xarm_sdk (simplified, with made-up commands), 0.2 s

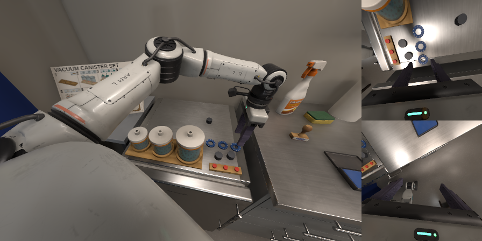R 400 -301 245, 0 0 -100, -11 -99 0, 128. L 554 79 81, -2 0 -100, 88 47 -1, 61. Base. Head 40 42. Camera 134 54 479, 57 48 -67, 64 -76 0
right.set_servo_cartesian([400.0, -300.5, 245.0, -179.9, -0.1, -6.3])
right.set_gripper_position(850)
left.set_servo_cartesian([554.4, 78.8, 81.5, -179.2, -0.4, 117.8])
left.set_gripper_position(404)
base.move(0.0, 0.0, 0.0)
head.move(40.1, 42.0)

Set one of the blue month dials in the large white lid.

right.set_servo_cartesian([400.0, -300.5, 245.1, -179.8, -0.1, -6.3])
left.set_servo_cartesian([560.3, 74.7, 43.5, -179.8, -0.1, 120.8])
base.move(-0.1, 0.0, 0.0)
head.move(40.0, 42.0)
